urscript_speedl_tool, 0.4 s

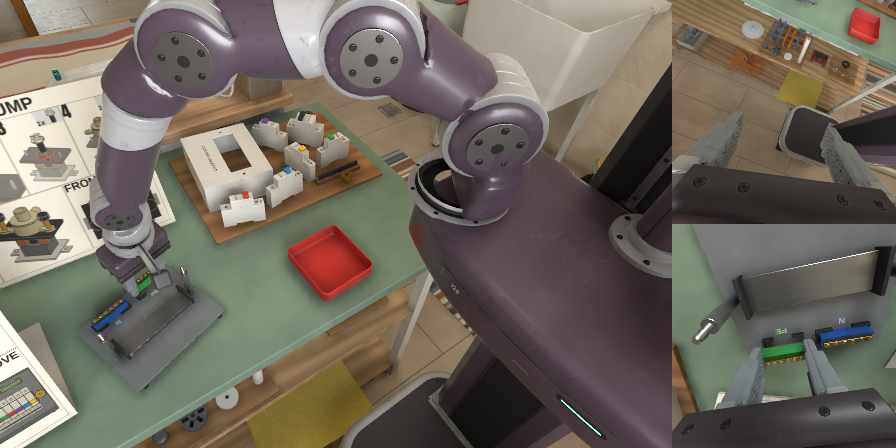R -302 642 423, -15 98 12, -59 1 -81, 47. L 197 459 -80, -43 77 47, 68 -6 73, 94. Base. Camera 1489, 4 75 66, 100 -5 0

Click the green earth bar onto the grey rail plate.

speedl(in_tool([0.000, 0.000, 0.006, 0.00, 0.00, 0.01]), a=5) # right
rq_move(155) # right
speedl(in_tool([0.000, -0.001, 0.000, 0.00, 0.00, 0.00]), a=5) # left
rq_move(0) # left
set_base([0.000, 0.000, 0.000])
